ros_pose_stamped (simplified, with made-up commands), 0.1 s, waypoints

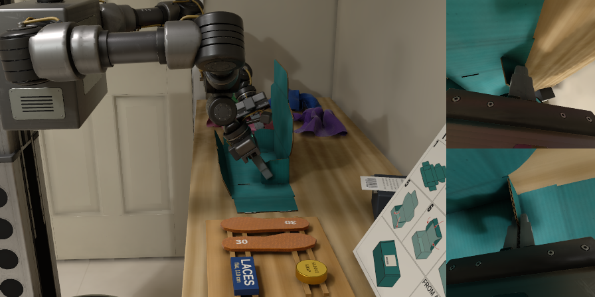R 570 -78 34, 56 0 -83, 0 -100 0, 2. L 590 208 45, 34 -53 -78, 91 -2 41, 0. Base. Camera 422 -1281 538, 3 94 -34, 100 -3 -1
right_pose: {position: {x: 0.5703, y: -0.0783, z: 0.0338}, orientation: {x: 0.957, y: 0.000, z: 0.291, w: 0.001}}
right_gripper: {position: 0.0021}
left_pose: {position: {x: 0.5904, y: 0.2084, z: 0.0452}, orientation: {x: 0.711, y: 0.619, z: -0.050, w: 0.329}}
left_gripper: {position: 0.0000}
base: {forward: 0.0000, left: 0.0000, turn_left: 0.000}

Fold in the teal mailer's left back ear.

right_pose: {position: {x: 0.5705, y: -0.0788, z: 0.0278}, orientation: {x: 0.958, y: -0.001, z: 0.285, w: 0.001}}
right_gripper: {position: 0.0000}
left_pose: {position: {x: 0.5739, y: 0.1557, z: 0.0461}, orientation: {x: 0.714, y: 0.650, z: 0.026, w: 0.259}}
